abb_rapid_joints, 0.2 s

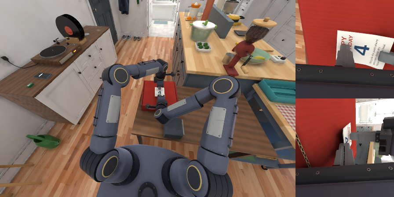R joints -2 60 31 123 27 -79 -137, 524 -10 102, 93 9 -34, 34 3 94, 0. L joints -14 61 17 59 -37 67 -46, 610 -3 102, 11 -5 -99, -99 -10 -10, 0. Torso joints 421. Base. Camera 47 11 687, 60 9 -80, 15 -99 0
T_ROB_R: MoveAbsJ [-1.9,59.6,30.9,123.1,27.5,-79.1,-136.6], vmax, fine, tool0;
T_ROB_R: g_MoveTo 0.2;
T_ROB_L: MoveAbsJ [-14.0,60.6,17.4,59.3,-36.6,66.9,-46.4], vmax, fine, tool0;
T_ROB_L: g_MoveTo 0.0;
Set_torso [421.3];
Set_base [0.0,0.0,0.0];

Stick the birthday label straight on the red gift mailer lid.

T_ROB_R: g_MoveTo 2.6;
T_ROB_L: MoveAbsJ [-13.9,60.9,17.2,59.5,-36.7,66.3,-46.3], vmax, fine, tool0;
T_ROB_L: g_MoveTo 2.4;
